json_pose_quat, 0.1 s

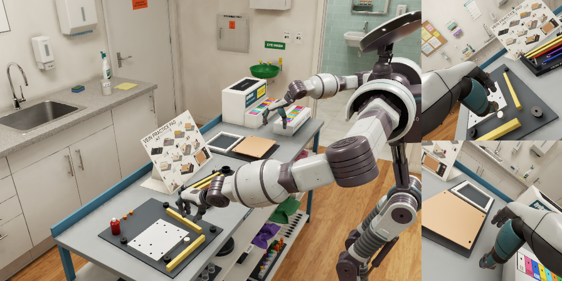R 631 -272 130, 0 0 -100, 100 -1 0, 100, tips 22 -2 153, 30 119 155, 6 119 154. L 581 682 125, 23 -3 -97, -96 14 -24, 26, tips 21 -35 153, 34 -81 155, 9 -82 154. Base. Camera -118 1633 1023, 48 -76 -44, -85 -52 -3
{"right": {"position": [0.631, -0.272, 0.130], "rotation": [0.001, -0.710, -0.704, 0.002], "gripper": 0.100, "thumb": [0.022, -0.002, 0.153], "index": [0.030, 0.119, 0.155], "middle": [0.006, 0.119, 0.154]}, "left": {"position": [0.581, 0.682, 0.125], "rotation": [0.077, -0.651, 0.749, -0.090], "gripper": 0.026, "thumb": [0.021, -0.035, 0.153], "index": [0.034, -0.081, 0.155], "middle": [0.009, -0.082, 0.154]}, "base": [0.000, 0.000, 0.000]}

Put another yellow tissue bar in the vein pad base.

{"right": {"position": [0.632, -0.272, 0.131], "rotation": [0.000, -0.710, -0.704, 0.002], "middle": [0.006, 0.118, 0.154]}, "left": {"position": [0.561, 0.733, 0.115], "rotation": [0.077, -0.658, 0.744, -0.084], "thumb": [0.021, -0.034, 0.153], "index": [0.034, -0.080, 0.155]}}
